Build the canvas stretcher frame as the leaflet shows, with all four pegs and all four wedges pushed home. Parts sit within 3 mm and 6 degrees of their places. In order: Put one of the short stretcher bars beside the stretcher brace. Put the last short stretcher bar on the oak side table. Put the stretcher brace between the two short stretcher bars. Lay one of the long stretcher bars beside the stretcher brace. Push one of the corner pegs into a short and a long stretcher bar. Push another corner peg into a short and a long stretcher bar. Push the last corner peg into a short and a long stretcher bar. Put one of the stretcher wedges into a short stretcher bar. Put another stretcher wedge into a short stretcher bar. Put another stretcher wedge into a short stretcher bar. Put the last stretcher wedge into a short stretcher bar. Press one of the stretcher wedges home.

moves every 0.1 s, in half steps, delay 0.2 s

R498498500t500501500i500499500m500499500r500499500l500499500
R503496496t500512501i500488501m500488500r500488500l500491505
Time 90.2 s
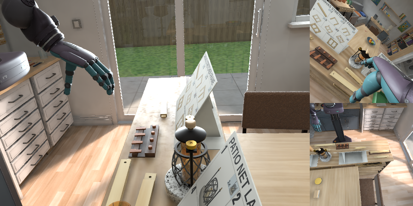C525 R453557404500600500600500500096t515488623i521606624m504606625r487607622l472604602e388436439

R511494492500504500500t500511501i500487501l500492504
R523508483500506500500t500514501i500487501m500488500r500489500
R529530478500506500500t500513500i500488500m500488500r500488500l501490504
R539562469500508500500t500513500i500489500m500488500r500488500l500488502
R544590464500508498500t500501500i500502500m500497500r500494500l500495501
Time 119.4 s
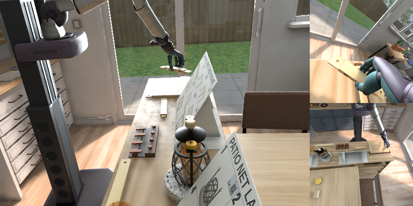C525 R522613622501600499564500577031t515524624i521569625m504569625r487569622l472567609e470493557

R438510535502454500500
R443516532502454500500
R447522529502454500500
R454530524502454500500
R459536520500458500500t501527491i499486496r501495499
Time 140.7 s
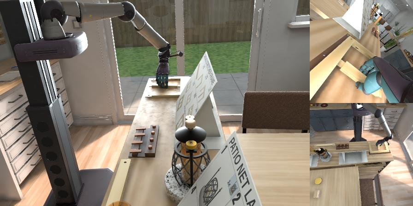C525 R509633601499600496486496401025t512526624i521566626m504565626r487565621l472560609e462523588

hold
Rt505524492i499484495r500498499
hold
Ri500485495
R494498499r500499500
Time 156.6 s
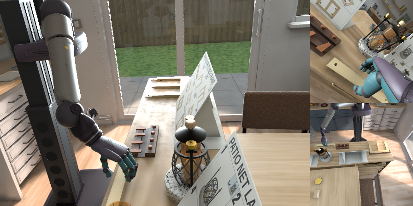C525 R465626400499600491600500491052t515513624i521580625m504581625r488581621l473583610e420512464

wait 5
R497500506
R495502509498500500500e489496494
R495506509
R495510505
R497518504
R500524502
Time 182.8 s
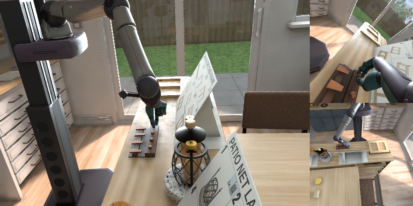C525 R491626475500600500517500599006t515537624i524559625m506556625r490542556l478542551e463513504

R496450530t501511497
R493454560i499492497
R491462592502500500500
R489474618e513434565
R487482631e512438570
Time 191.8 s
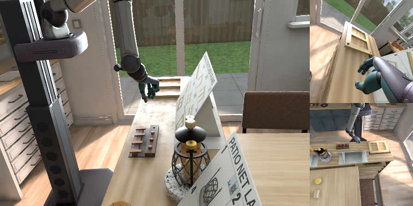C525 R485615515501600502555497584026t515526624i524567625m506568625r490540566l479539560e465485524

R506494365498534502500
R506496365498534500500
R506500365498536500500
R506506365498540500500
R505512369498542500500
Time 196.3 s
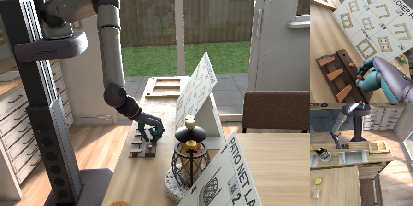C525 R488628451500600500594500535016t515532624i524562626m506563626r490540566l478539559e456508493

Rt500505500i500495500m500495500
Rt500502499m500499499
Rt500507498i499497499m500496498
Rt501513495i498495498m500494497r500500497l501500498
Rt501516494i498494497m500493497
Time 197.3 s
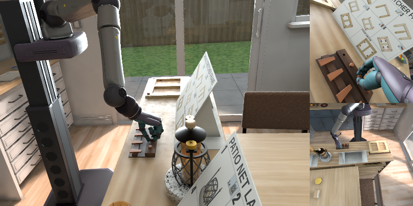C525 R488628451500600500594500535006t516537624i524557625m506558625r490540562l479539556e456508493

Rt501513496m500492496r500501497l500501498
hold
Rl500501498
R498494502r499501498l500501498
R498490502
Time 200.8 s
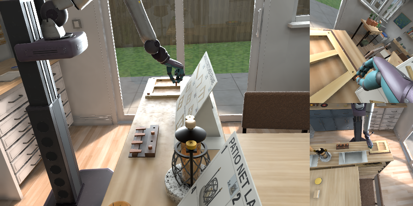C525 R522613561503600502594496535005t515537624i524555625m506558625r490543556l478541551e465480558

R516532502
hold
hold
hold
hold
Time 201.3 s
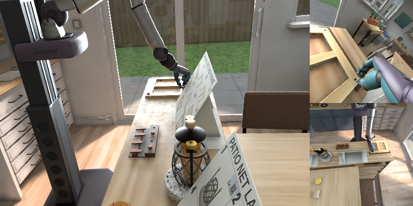C525 R530622565503600502594496535005t515537624i524555625m506558625r490543556l478541551e469491560

hold
Ri498495499m500491496
R499500496
hold
hold
hold
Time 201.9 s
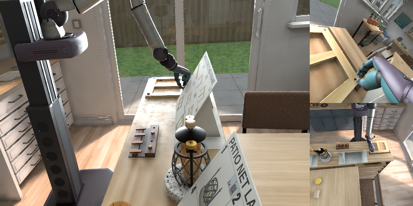C525 R530622564504600502594496535005t515537624i524556626m506558625r490543556l478541551e469491560

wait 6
R498502500498500498500
R498506498499500494500
R498510500
R498512498
R498512498
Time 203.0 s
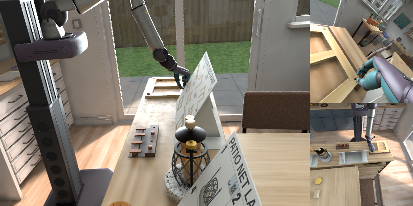C525 R530623564505600501594495535005t515537624i524556626m506558625r490543556l478541551e469492561

R498512498
R498510498
R498510498
R498510498
R498510498
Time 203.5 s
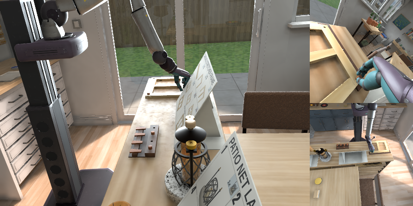C525 R530626564506600501594494535005t515537624i524556626m506558625r490543556l478541551e469495562

R498510500
R498512500
R498512500
R498510498
R498506498
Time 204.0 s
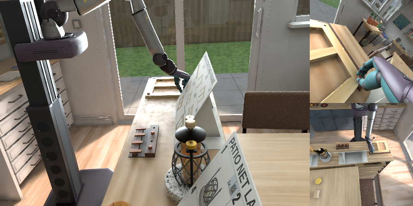C525 R530628564506600501594494535005t515537624i524556626m506558625r490543556l478541551e470497562

hold
hold
Rt500510497i499496498m500493497
R498502498t500504499i500498499m500497499
Rt500499500i500501500m500501500
Rt500497500i500503500m500503500
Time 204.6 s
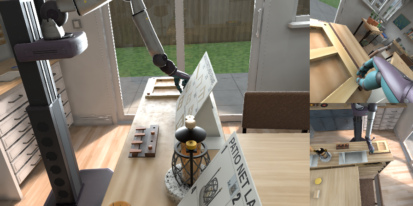C525 R530629564506600501594494535005t515537624i524556625m506558625r490543556l478541551e470498562

Rt500495500i500505500m500505500
Rt500489500i500512500m500510499r500499502l500499503
Rt499487500i500510500m500507499r500498506
Rt499487501i500506500m500504500r500499504l501497504
Rt499490501r500499503l501499505
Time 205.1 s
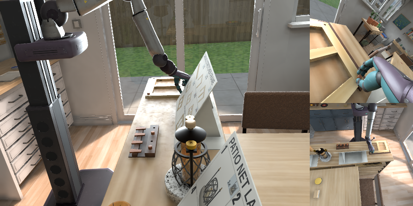C525 R531629564506600501594494535015t516534624i524562625m506564626r490543556l478541552e470498562

R494500497t499491501i500499500m500499500r500498504
Rt500491501
Rr500499503l500500502
Rr500500502
Rt499494501
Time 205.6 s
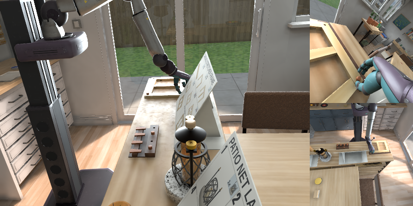C525 R531629564506600501594494535027t515525623i524567625m506567625r490539564l479539558e470498562

R494500497t499494502r500501501
R494496497r500501501
R494490497t499495502
R496482497
R498472498t500499500
R500462498t501505499
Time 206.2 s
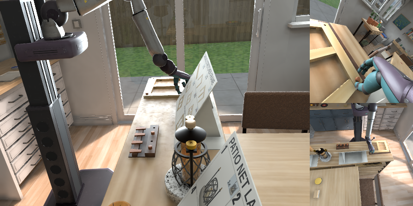C525 R530629564506600501594494535031t514522625i524567625m506567625r490540566l478539559e470497562

R490454497t501506499
R477442495
R452438483
R428440465t500502500
R416450441e478440485
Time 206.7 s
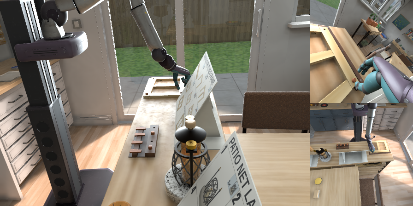C525 R529621564506600501594494535028t515525625i524567625m506567625r490540566l478539559e468490562

R413462417500500502500e485452467
R422474398e493468448
R432486385499500504500e500480431
R441494378e503492422
R450500373499500504500e506502416
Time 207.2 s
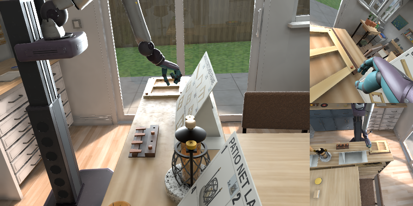C525 R514611552506600501594494535026t515527625i524567625m506567625r490540566l478539559e464478558

R456504370499500504500e507508414
R463506369e505514414
R465508367499500504500e504520418
R469510368
R471510366499500504500
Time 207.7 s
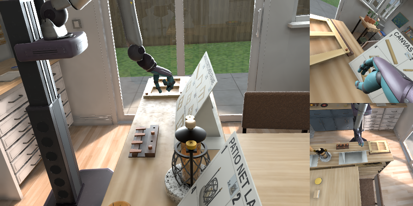C525 R504611526504600500594496535026t515527625i524567625m506567625r490540566l478539559e465478541

R471512366499500504500
R471514366
R471514368499500504500
R471516368
R471518370
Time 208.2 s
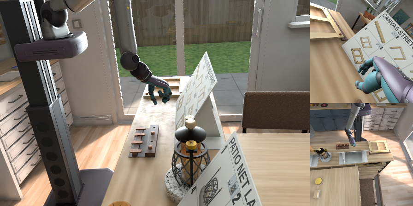C525 R498613498502600500594499535026t515527625i524567625m506567625r490540566l478539559e465484524

R470522376
R468526386
R473530409
R479534436
R487528464
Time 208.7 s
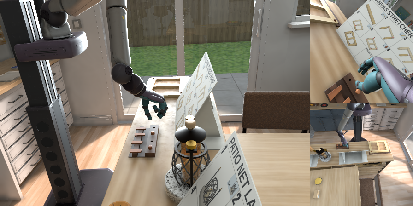C525 R492618472500600500594500535026t515527625i524567625m506567625r490540566l478539559e462493508

R494518485
R497506495
hold
hold
hold
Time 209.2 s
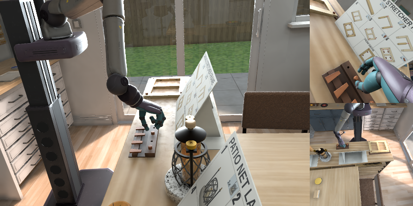C525 R489623463500600500594500535026t515527625i524567625m506567625r490540566l478539559e461500501

hold
R499498504
hold
hold
hold
R498498502
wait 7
R498504502
R498510502
R498516502
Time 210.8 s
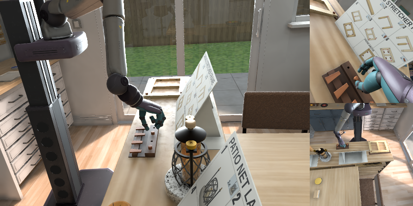C525 R489623463500600500594500535026t515527625i524567625m506567625r490540566l478539559e461500502

R498518502
R496520501
R496518501t500502499
R498514500t500501500i500499500m500499500
R500510500
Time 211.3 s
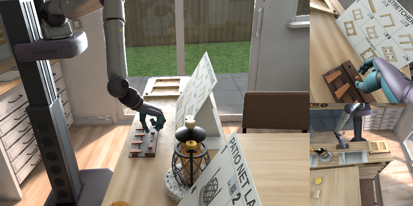C525 R489626463500600500594500535026t515527625i524567625m506567625r490540566l478539559e461503501

hold
R498502502
hold
Rt500506500i500495500m500496500
hold
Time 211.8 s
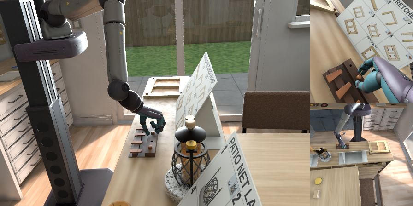C525 R489628463500600500594500535024t515528625i524566625m506566625r490540566l478539559e461505500

Rt500506500i500495500m500496500
Rt500506500i500495500m500496500
Rt500505500i500495500m500496500
Rt500506500i500494500m500495500
Rt500501499i499499499m500495500
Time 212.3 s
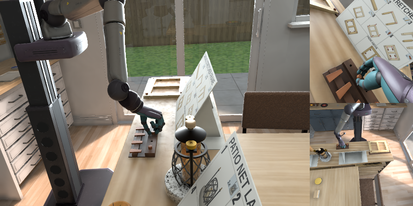C525 R489628463500600500594500535010t515535625i524560626m506561625r490540566l478539559e461505500

Rt500507498i499497499m500498499
Rt501513495i499495498m500497498r500500497l500500498
Rt501516495i499494498m500497497l501500497
Rt501511496i499495498r500500497
Rr500500497l501501497
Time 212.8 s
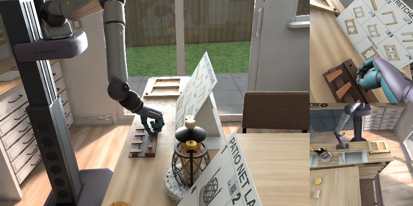C525 R489628463500600500594500535006t515537625i524558626m506559625r490540565l478539558e461505500

Rm499495498r500500497
Ri498494498r500500497l500500498
Rt501511496r500500497l500500498
Rm500495498l500500498
Rr500501497l500501498
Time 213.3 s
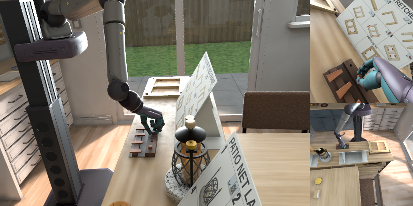C525 R489629463500600500594500535006t515538624i524558625m506559625r490540560l479540555e461505500

R498496502t501512496l500501498
R498492502i499493498
R498486502m500494498r499501499l500501499
R498482502
R498476502
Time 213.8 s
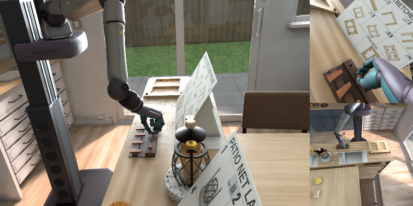C525 R489628463500600500594500535006t515538624i524558625m506559625r490541557l478541552e461504500

R498470500t501513496r500502499
R499460510m500494497
R498452526502500500500
R498448554t501514495i498493497
R497452589
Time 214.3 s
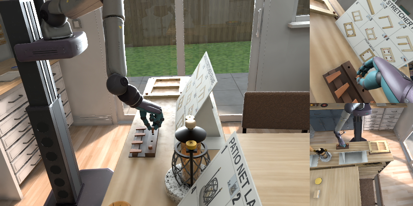C525 R489622464500600500594500535006t515538624i524557626m506559625r490543556l478542551e461500501

R497462617
R496472635e514442581
R497480643
R497486647
R497490647500500498500
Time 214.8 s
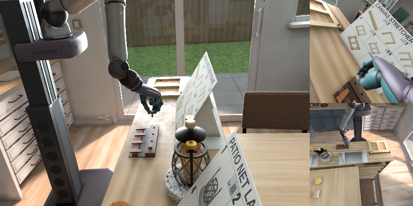C525 R489614484500600500594500535006t515538624i524557625m506559625r490543556l478542551e462487512

R497492647
R497494647
R497494647e503476589
R497496647e502482595
R497496645502498498500e500486599
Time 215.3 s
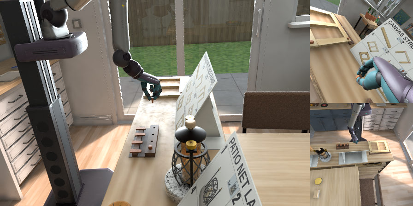C525 R489612515501600500594499535006t515538624i524557625m506559625r490543556l478542551e464479530

R497496645
R497496645
R497496645
R497496645
R497496645500500498500
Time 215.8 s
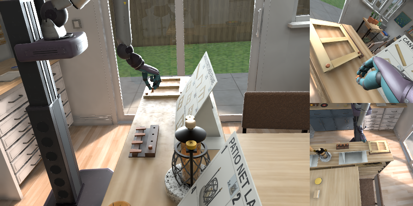C525 R489612545502600501594498535006t515538624i524557625m506559625r490543556l478542551e463475550

R499496645
R499496645e457496615
R499496645
R497498645500500498500
R497500645
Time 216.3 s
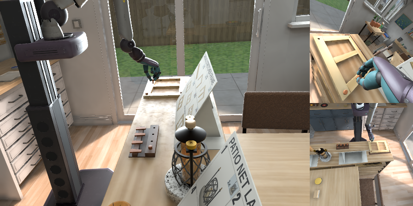C525 R490611576502600501594497535006t515538624i524557625m506559625r490543556l478542551e457474572

R495504645
R497506645
R497510643
R497516643500500498500
R494524637
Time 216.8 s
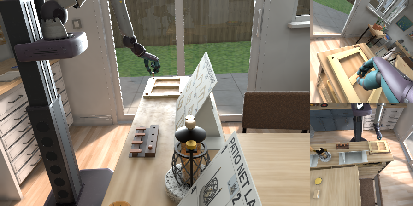C525 R490612606503600501594497535006t515538624i524557625m506559625r490543556l478542551e446475594

R495532629
R495540604
R498542570t500513496m500493497
R496536538
hold
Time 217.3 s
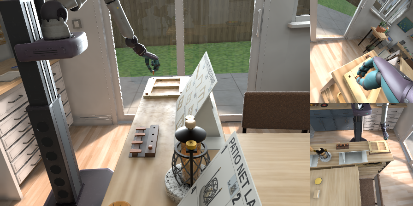C525 R489618633503600501594497535006t515538624i524557625m506559625r490543556l478542551e432484612

R497508504
hold
hold
hold
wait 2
R499498496
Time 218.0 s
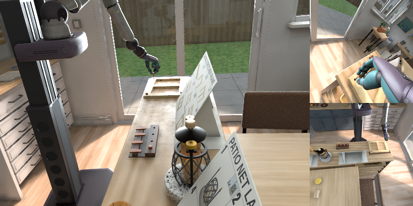C525 R489622636504600501594496535006t515537625i524557625m506559625r490543556l478542551e430490616

hold
R499498496
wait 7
R496500497
R494504497498500498500
R494508497
R494510497t502514495i499494498
R498512498
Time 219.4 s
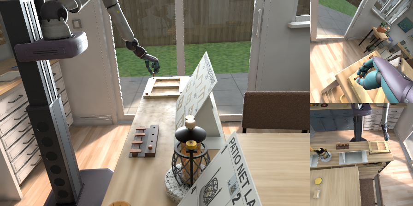C525 R489623636504600501594496535006t514537625i524557625m506559625r490543556l478542551e430490616

R498512498
R498512498
R498510498
R498510498
R498510498
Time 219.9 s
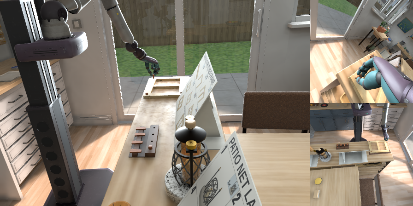C525 R489625636505600500593496535006t515538624i524557625m506559625r490543556l478542551e430493617

R498510498
R498510498
R498510498
R498512498
R498510498
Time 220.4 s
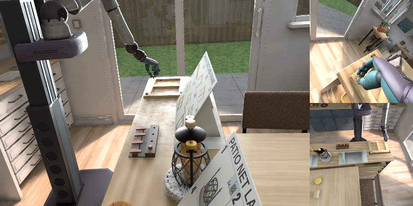C525 R489628636505600500593496535006t515538624i524557625m506559625r490543556l478542551e430495617

hold
R498498498
hold
hold
hold
hold
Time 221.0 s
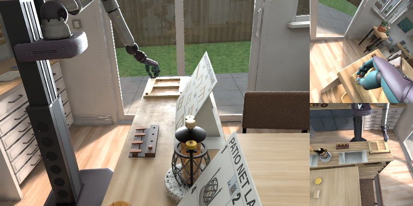C525 R489629636505600500593496535006t515538624i524557625m506559625r490543556l478542551e431496617

hold
R496498497t500510497i499495499m500495498
R496496497t500503499i500498499m500498499
Rt500499500i500501500m500501500
Rt500497500i500503500m500503500
Rt500495500i500505500m500505500
Rt500489500i500510500m500510500r500498504l501498502
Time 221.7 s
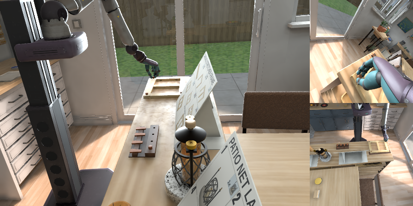C525 R489629636505600500593496535008t515536625i524558625m506560625r490543556l478542551e431496617

Rt500491500i500507500m500507500r500499503l501497503
Rt500495500m500502500r500498507l500498505
Rr500500504
R498496498r500500504l500500502
R498492498r500500502l501500502
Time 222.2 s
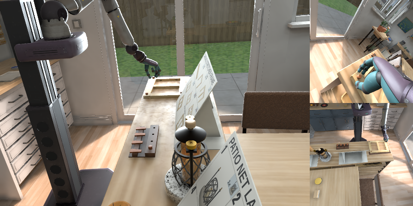C525 R489629636505600500593496535027t515526625i524567625m506568625r490541561l478539555e431496617

R498486498r500500502
R498480500r500500502
R498472500l500500502
R498462500r500499501
R499462482r500499501
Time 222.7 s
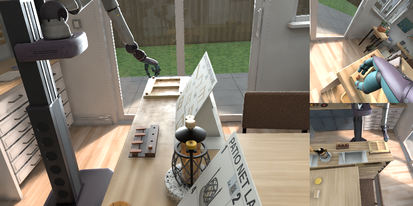C525 R489627636505600500593496535026t515526625i524567625m506567625r490541565l479539558e430494617

R499468453
R498478415
R498484387
R497488366
R496490360500500500500
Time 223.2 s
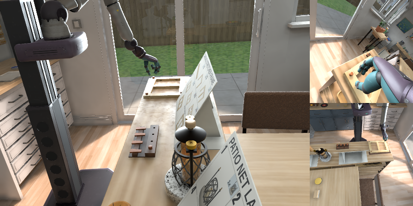C525 R489621627505600500593496535026t515526625i524567625m506567625r490540566l479539559e433487613

R495492358
R495492358
R495494356e563492418
R497494356
R497494356
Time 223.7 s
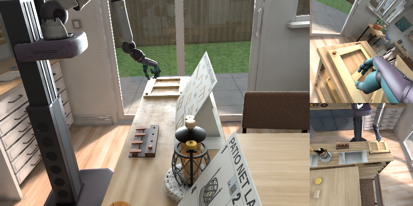C525 R488619599505600500593495535026t515526625i524567625m506567625r490540566l479539559e448482597

R497494356
R497494354
R495494354
R495494354e539506399
R495494356e533508400
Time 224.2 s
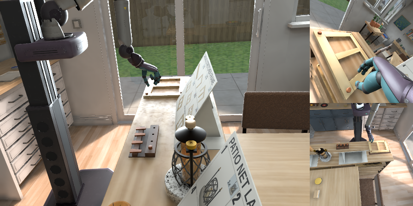C525 R488618569505600500593495535026t515526625i524567625m506567625r490540566l479539559e460482578

R497496356500500502500
R497496356
R497496356
R497496356500500502500
R495496356e506514404
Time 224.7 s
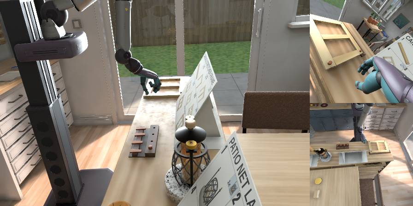C525 R488617539504600500593496535026t515526625i524567625m506567625r490540566l479539559e466483556

R497496354e503516411
R497496356
R497496356500502502500
R497496358
R497496356500500502500
